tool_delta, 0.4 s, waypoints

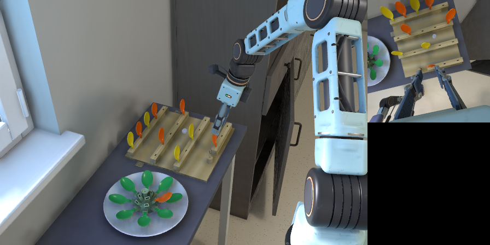R 107 844 1048, -23 97 9, 39 1 92, 41. Base. Camera 968, 0 62 78, 100 0 0

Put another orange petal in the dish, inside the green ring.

R496508521499508500500 B500500500
